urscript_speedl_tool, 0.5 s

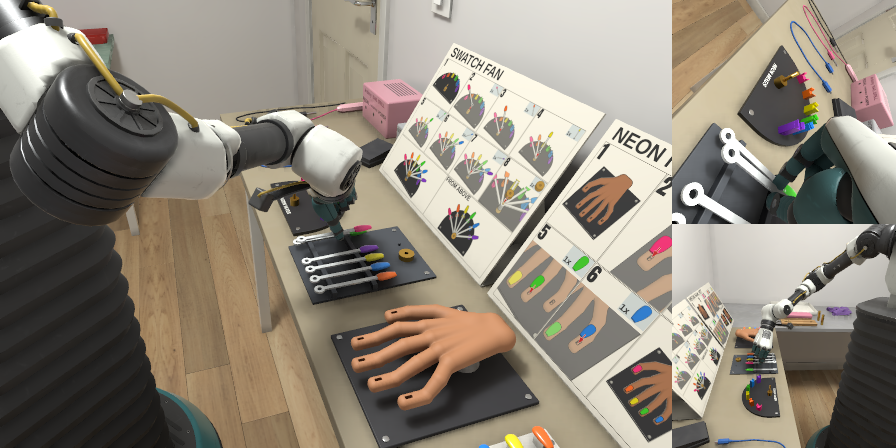R -1 475 730, 27 95 14, -28 -6 96, 0, tips 15 38 124, 16 56 126, 7 44 66, -10 41 59, -21 40 53. Base. Camera 1299, 0 54 84, 100 0 0

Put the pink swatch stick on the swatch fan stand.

speedl(in_tool([-0.009, 0.136, -0.036, -0.20, 0.04, -0.60]), a=5)
rq_move(255)
set_thumb([0.000, 0.000, 0.000])
set_index([0.000, -0.002, -0.002])
set_middle([0.000, 0.002, -0.001])
set_ring([-0.002, 0.001, -0.002])
set_little([-0.001, 0.002, -0.001])
set_base([0.000, 0.000, 0.000])
